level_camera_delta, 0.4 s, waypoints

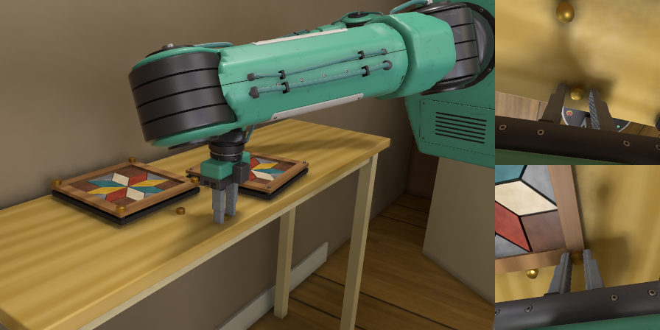R -20 373 1263, 0 100 0, -88 0 47, 17. L -30 406 875, 0 100 1, 51 -1 86, 33. Base. Camera 1280, 1 33 95, 100 -4 0

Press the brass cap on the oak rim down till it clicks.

R500495499500500500515 L500500500 B500500500
